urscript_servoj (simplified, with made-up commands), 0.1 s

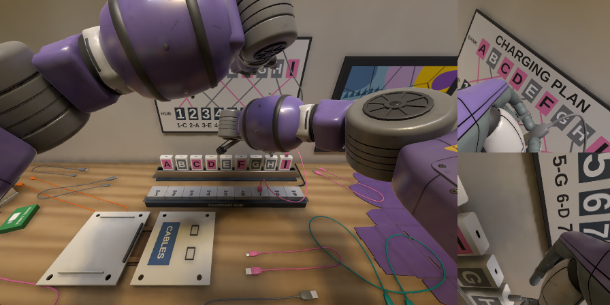R joints 132 8 -115 64 48 -85 50, 705 -139 139, 6 -72 -69, 99 -1 10, 12, tips 15 27 125, 15 66 125, 6 44 74, -10 40 66. L joints 138 12 -79 90 37 -85 148, 654 -87 400, 67 -61 -42, -67 -74 0, 4, tips 18 -33 106, 19 -59 107, 7 -45 63, -10 -43 56. Torso joints 340. Base. Head 0 33. Camera 200 0 441, 84 0 -54, 0 -100 0
right: servoj([2.3054, 0.1394, -1.9997, 1.1211, 0.8462, -1.4809, 0.8786])
right: rq_move(222)
right: set_thumb([0.015, 0.027, 0.125])
right: set_index([0.015, 0.066, 0.125])
right: set_middle([0.006, 0.044, 0.074])
right: set_ring([-0.010, 0.040, 0.066])
left: servoj([2.4040, 0.2085, -1.3753, 1.5735, 0.6503, -1.4774, 2.5788])
left: rq_move(246)
left: set_thumb([0.018, -0.033, 0.106])
left: set_index([0.019, -0.059, 0.107])
left: set_middle([0.007, -0.045, 0.063])
left: set_ring([-0.010, -0.043, 0.056])
set_torso([0.340])
set_base([0.000, 0.000, 0.0000])
set_head([-0.0012, 0.5713])

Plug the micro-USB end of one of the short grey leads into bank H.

right: servoj([2.3263, 0.1549, -1.9905, 1.1770, 0.8515, -1.5141, 0.8948])
right: rq_move(221)
right: set_ring([-0.010, 0.040, 0.067])
left: servoj([2.4042, 0.2092, -1.3751, 1.5751, 0.6503, -1.4781, 2.5794])
left: rq_move(255)
left: set_thumb([0.019, -0.041, 0.104])
left: set_index([0.020, -0.051, 0.102])
set_base([0.000, 0.000, -0.0001])
